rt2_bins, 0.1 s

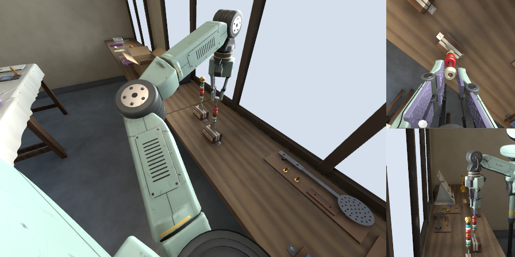R 743 214 1033, 0 0 -100, 21 -98 0, 19. Base. Camera 228 41 1337, 64 36 -68, 49 -87 0

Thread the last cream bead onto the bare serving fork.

0 128 128 119 128 128 128 234 128 128 128
